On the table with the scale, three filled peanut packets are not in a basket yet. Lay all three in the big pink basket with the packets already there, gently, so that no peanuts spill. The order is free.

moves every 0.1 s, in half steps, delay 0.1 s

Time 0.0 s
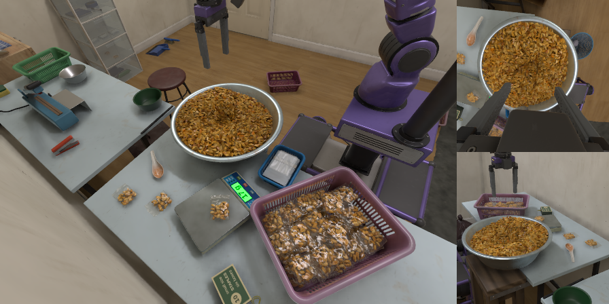C552 R485584403501600500558499581080e571506402

hold
R499506488
R499516471
R501532446500496500500
R502544423500490500500
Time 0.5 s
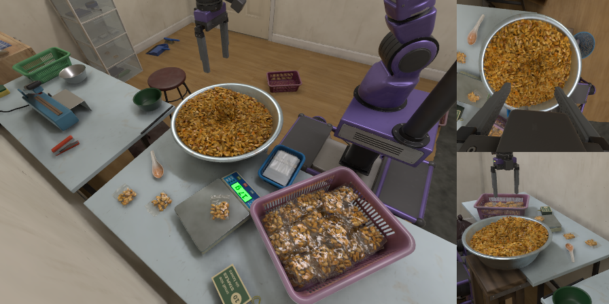C552 R484585401501600500558499581080e571506402

R502552408500486500500
R502554404500486500500
R502556404500486500500
R502556404498486501500
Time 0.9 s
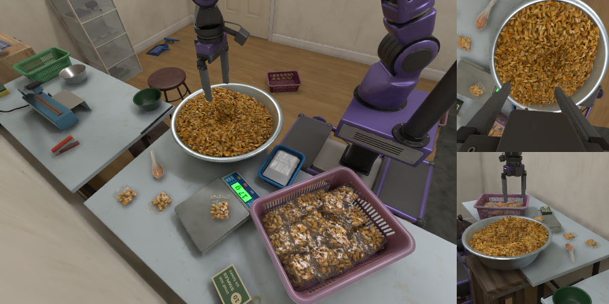C552 R484596382501600500551499586080e568508396

R502554404498486501500
R503554403500486500500
R502556401500486500500
R502556404498486501500
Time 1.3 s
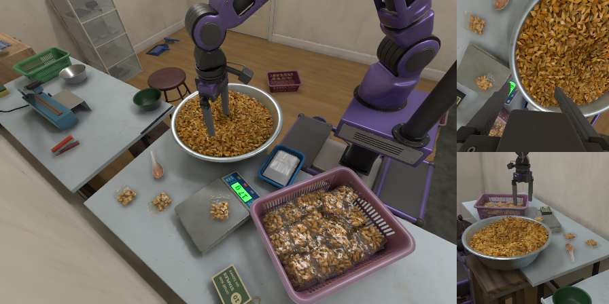C552 R485608361501600500542499591080e562512389

R499556403498486501500
R502556404500484500500
R502558404500484500500
R502558404498486501500
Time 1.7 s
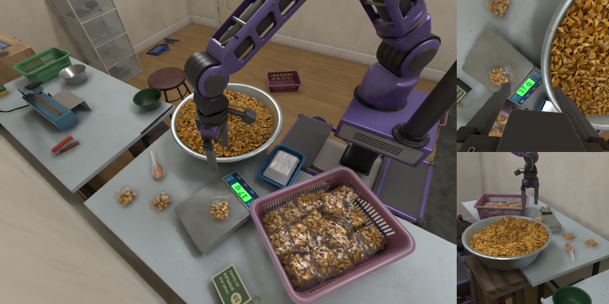C552 R485622338501600500530499595080e555520379

R501560407498486501500
R500562412499486503500
R500556430501490502500
R500546451
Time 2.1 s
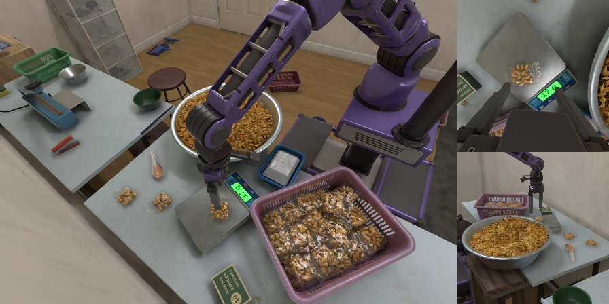C552 R485635318500600500520500598080e549532367

R500530476498498501500
hold
hold
R500498500
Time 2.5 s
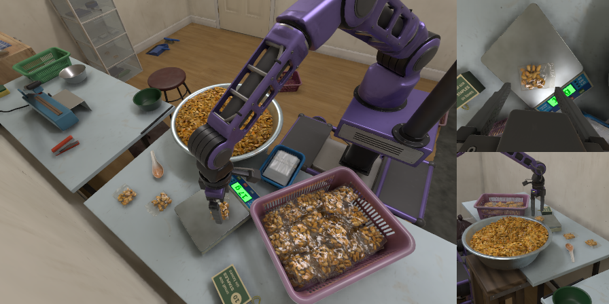C552 R485640314500600500519500598080e547537363

hold
R500502500
R494512502500498500500
R489522505500494500500
R489530505500494500500
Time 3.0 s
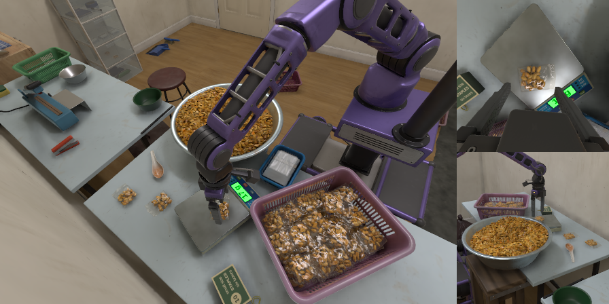C552 R484641314500600500518500598080e546538363

R492530503500496500500
R494528502
R498522501
hold
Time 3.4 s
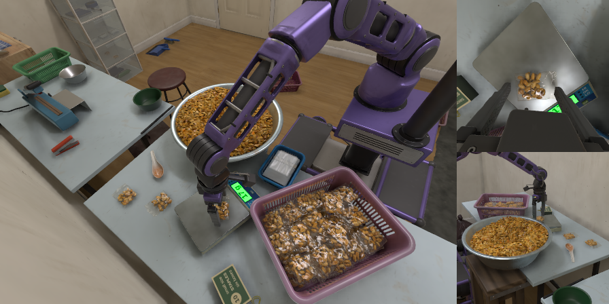C552 R482648315500600500515500599080e544542362

R500504500
hold
hold
hold
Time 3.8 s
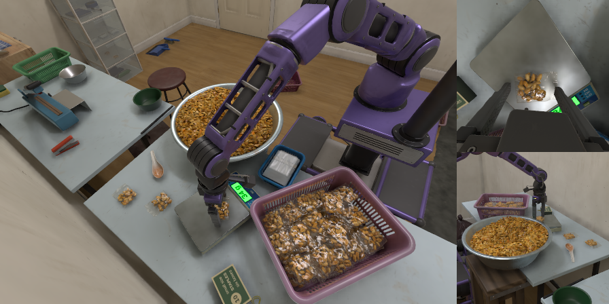C552 R482649315500600500515500599080e544543362

hold
R500502500500500500460
R500504500500500500460
R500504500500500500460
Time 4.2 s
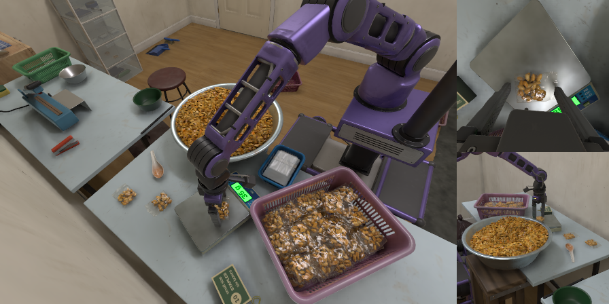C552 R482649315500600500515500599072e544543362

R500502500500498500490
R502502499500498500490
R500502500500500500490
R500502500500502500490
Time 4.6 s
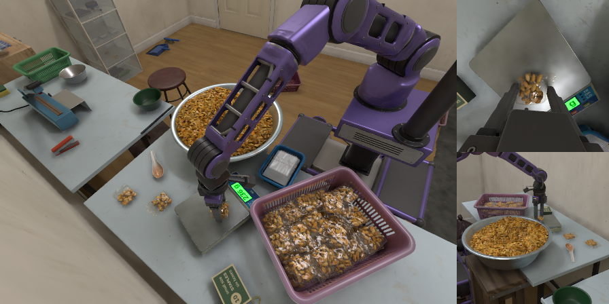C552 R482649315500600500514500599051e544543362

R499502498499500498490
R502502499499500498490
R500500500500500500490
R500490500500500500490
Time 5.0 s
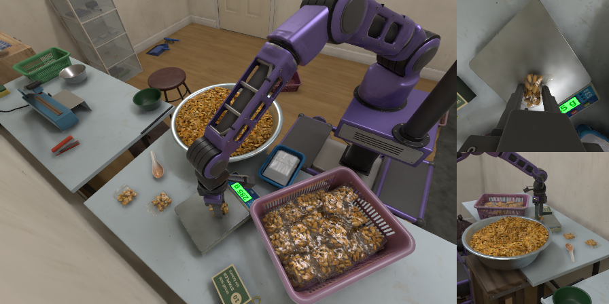C552 R482649315500600500515500599032e543544362

R502476499
R504458499498498501497
R506448498498496501500
R507452500500496500500
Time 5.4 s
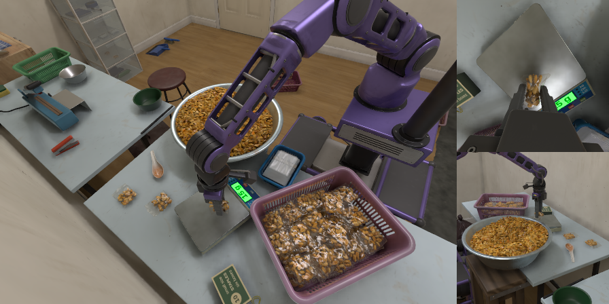C552 R483645314500600500514500599026e545541363

R507466500502496499491
R504482499
hold
hold
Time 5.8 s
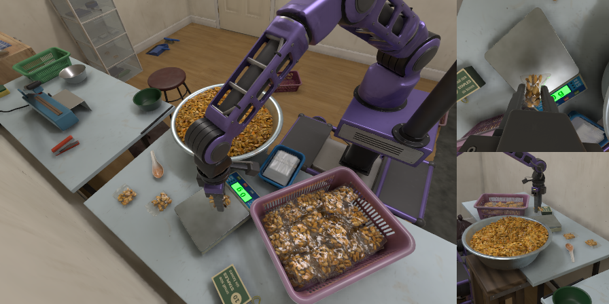C552 R484637314500600500511500599028e547536364

hold
hold
R500500500500500500503
hold
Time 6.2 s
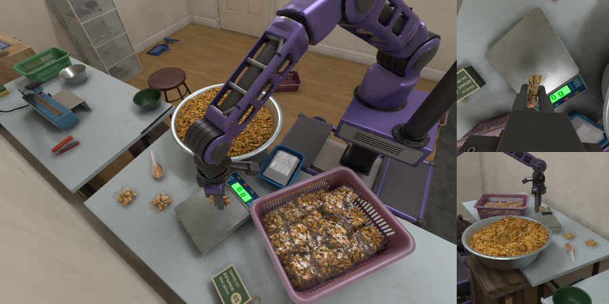C552 R484637314500600500511500599020e547536364

hold
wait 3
R509484499500498500500
R519464499500494500500
R538448495498492501500
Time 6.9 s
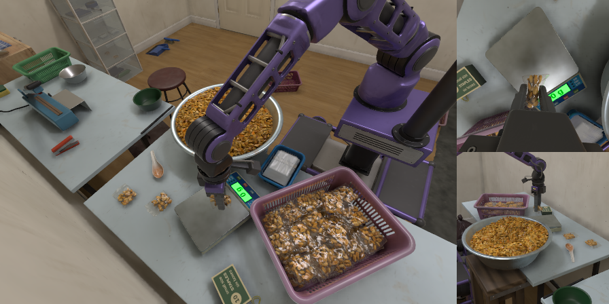C552 R485635314500600500510500599021e548535364

R556444493500490500500
R578452490500490500500
R593466487500488500500
R602482485502488499500
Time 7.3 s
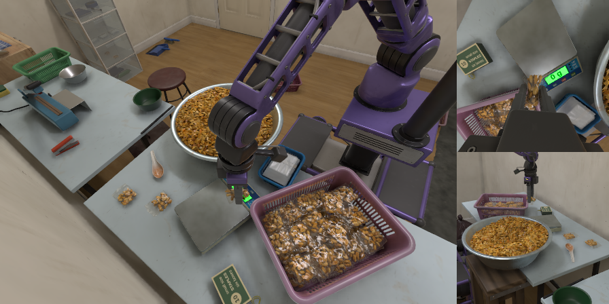C552 R499624312500600500503500600021e556524367

R605498486502488499500
R604512489500488500500
R606516487499488498500
R605522486501488497500
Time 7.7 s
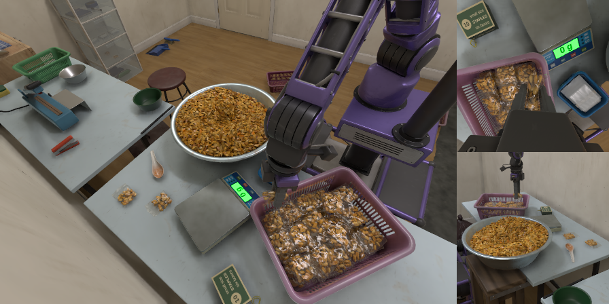C552 R521624309499600500493500600021e567514367

R602526485502488499500
R602528485500486500500
R600530486500486500500
R599534488499488498500
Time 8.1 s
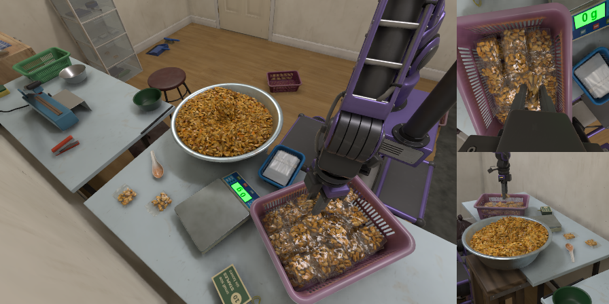C552 R543630305500600500484500599021e575510366

R594538488499488498500
R579538491500490500500
R562538491502494499500
R538536495502496499500
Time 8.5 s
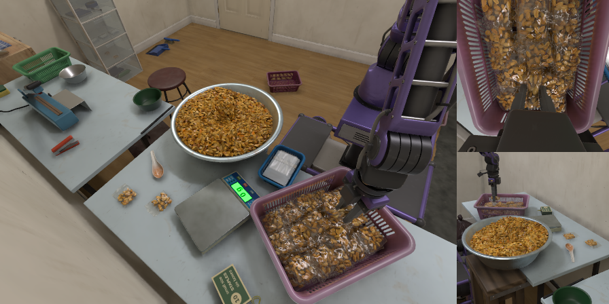C552 R562638303500600500476500597021e580509361

R519530499
R507516500
hold
hold
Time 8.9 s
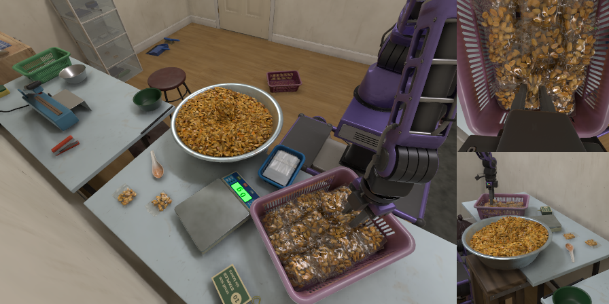C552 R566643302500600500475500597021e580512357

hold
hold
hold
hold
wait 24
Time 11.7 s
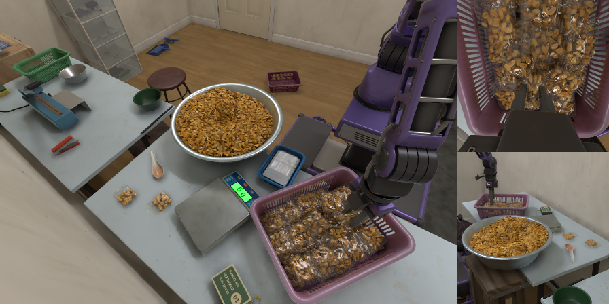C552 R566643302500600500475500597021e580512357

hold
hold
hold
hold
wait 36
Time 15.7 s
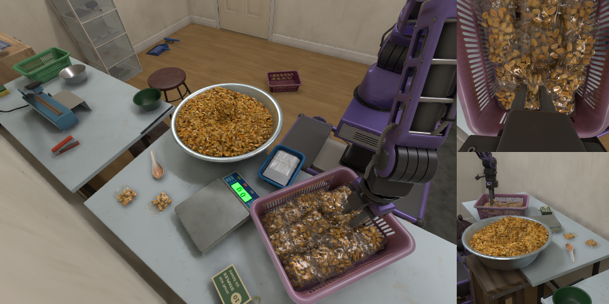C552 R566643302500600500475500597021e580512357

hold
hold
hold
R500500500500500500527
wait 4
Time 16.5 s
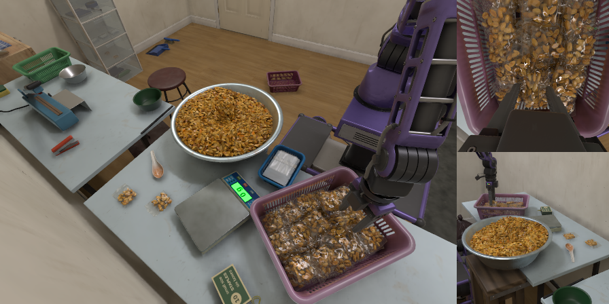C552 R566643302500600500475500597048e580512357

hold
R497492499
R493476500
R478460503498500501500
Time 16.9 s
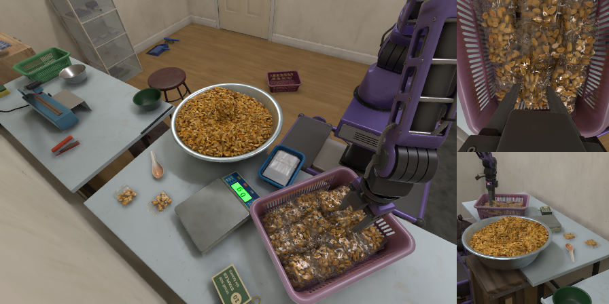C552 R566642302500600500475500597048e580511357

R451448507498502504500
R424450514498504508532
R408462515498504508500
R399476516498504508500
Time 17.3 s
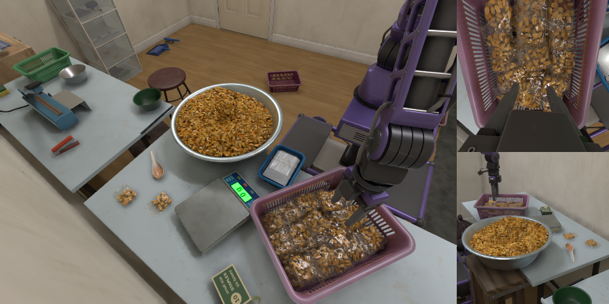C552 R558634303498600499476500597050e581508364

R395484517500504510500
R395490517498504511500
R393496518498504511500
R393498518498502511500
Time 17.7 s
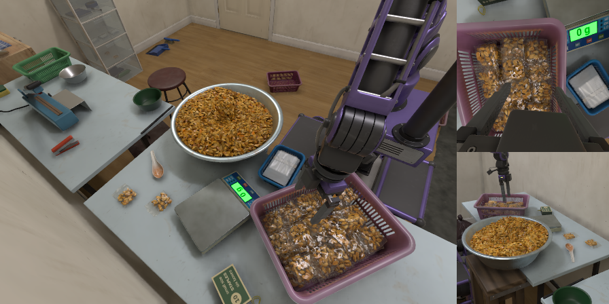C552 R534629308490600498479499598080e576509367

R393500518498504508500
R393504518497504509500
R393506518498504511500
R395506517498504511500
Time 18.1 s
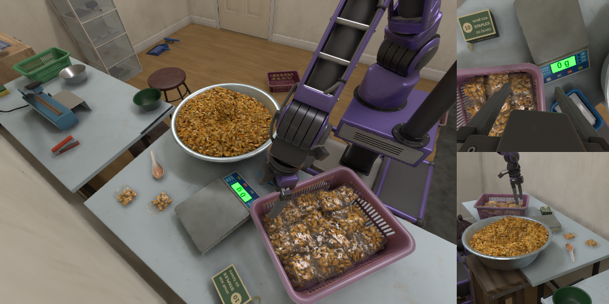C552 R513628312485599498481499598080e568513367

R394508515498504511500
R393510518498502511500
R393512518498502511500
R395512517498504511500
